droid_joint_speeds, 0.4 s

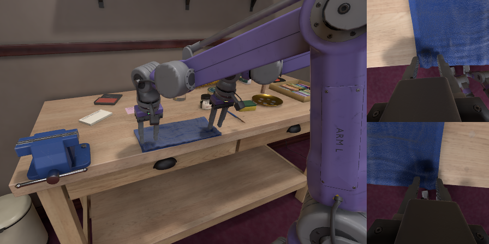R joints -33 8 110 -15 72 44, 407 58 926, 24 -4 -97, -16 -99 0, 32. L joints 19 8 108 10 70 -30, 454 318 926, 24 -4 -97, -15 -99 0, 37. Torso joints 271. Camera -99 538 1307, 74 -48 -47, -54 -84 1

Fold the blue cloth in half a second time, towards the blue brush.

[-0.10, -0.23, -0.38, -0.18, -0.11, 0.15, 0.60, -0.08, 0.18, -0.36, -0.12, 0.16, 0.11, 0.53, 0.000]
